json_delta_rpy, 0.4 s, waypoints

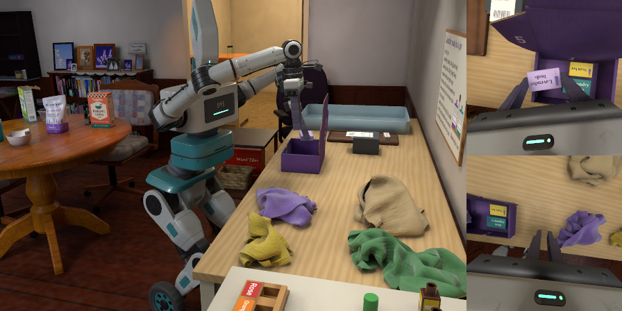R 557 -98 231, 8 3 -100, 33 -94 0, 16. L 428 225 108, 29 20 -94, 54 -84 -1, 83. Base. Camera 1245 -1409 609, -56 76 -31, 81 59 -3

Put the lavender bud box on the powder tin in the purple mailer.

{"left": {"position": {"x": 21.7, "y": -109.1, "z": -1.3}, "rotation": {"roll": -0.8, "pitch": 0.0, "yaw": -13.4}, "grip": 0.63}}
